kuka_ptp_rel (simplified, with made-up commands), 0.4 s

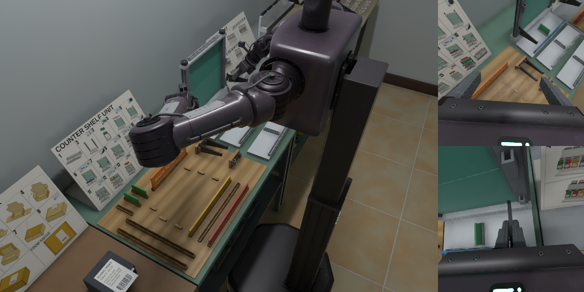R joints 74 76 -121 83 -8 5 105, 516 -467 149, 56 16 -82, -1 -98 -20, 6. L joints 93 65 -119 132 -26 -20 88, 422 88 305, 41 -51 -76, -78 -63 0, 110. Torso joints 889. Base. Camera -177 904 1137, 36 -63 -69, -87 -50 0

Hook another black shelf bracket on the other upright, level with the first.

R: PTP_REL {A1 -2.05, A2 -2.06, A3 0.78, A4 -6.78, A5 2.50, A6 5.13, A7 0.30}
R: GRIP(0.0)
L: PTP_REL {A1 0.01, A2 0.08, A3 -0.02, A4 0.07, A5 0.01, A6 -0.03, A7 -0.04}
